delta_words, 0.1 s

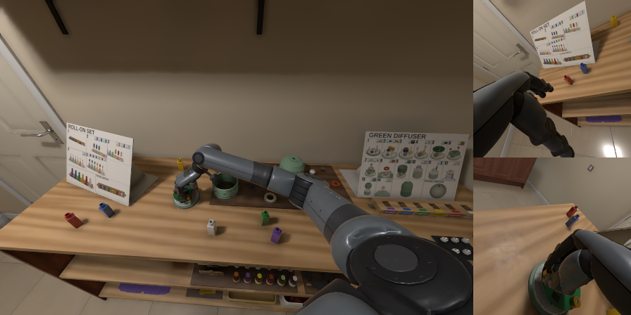R -206 548 438, -7 100 -2, -96 -7 -28, 9, tips 17 33 123, 25 58 125, 6 58 124, -14 42 57. L -548 320 73, -1 100 -1, 43 0 -91, 96, tips 17 13 122, 29 -106 123, 6 -107 125, -18 -107 121. Base. Head -25 38. Camera 612, 0 62 79, 100 0 0

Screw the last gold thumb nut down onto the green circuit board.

R right 1 down 4 cw 24 close 9t502512497i499492497m500496499r500500500 L left 1 away 1 tipaway 0 B500500500 E501500
